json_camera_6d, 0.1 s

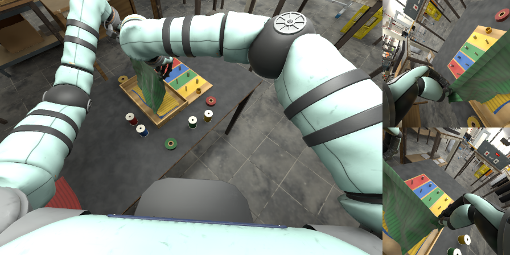R -106 -195 519, -23 42 88, 65 -60 46, 0, tips 13 33 105, 18 40 105, 3 38 105. L -246 -323 572, -24 42 87, -65 60 -47, 0, tips 14 -40 102, 17 -49 104, 3 -40 105. Base. Camera 583, -1 -44 -90
{"right": {"position": [-0.106, -0.195, 0.519], "rotation": [-0.720, -0.681, 0.134, 0.654, -0.600, 0.461], "gripper": 0.000, "thumb": [0.013, 0.033, 0.105], "index": [0.018, 0.040, 0.105], "middle": [0.003, 0.038, 0.105]}, "left": {"position": [-0.246, -0.323, 0.572], "rotation": [0.719, 0.682, -0.135, -0.653, 0.596, -0.467], "gripper": 0.000, "thumb": [0.014, -0.040, 0.102], "index": [0.017, -0.049, 0.104], "middle": [0.003, -0.040, 0.105]}, "base": [0.000, 0.000, 0.000]}

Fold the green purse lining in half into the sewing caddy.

{"right": {"position": [-0.116, -0.189, 0.512], "rotation": [-0.721, -0.680, 0.134, 0.653, -0.602, 0.460], "gripper": 0.000, "thumb": [0.018, 0.068, 0.084], "index": [0.014, 0.016, 0.089], "middle": [0.005, 0.026, 0.097]}, "left": {"position": [-0.263, -0.316, 0.553], "rotation": [0.719, 0.681, -0.136, -0.653, 0.596, -0.467], "gripper": 0.000, "thumb": [0.018, -0.066, 0.085], "index": [0.017, -0.029, 0.094], "middle": [0.005, -0.029, 0.098]}, "base": [0.000, 0.000, 0.000]}
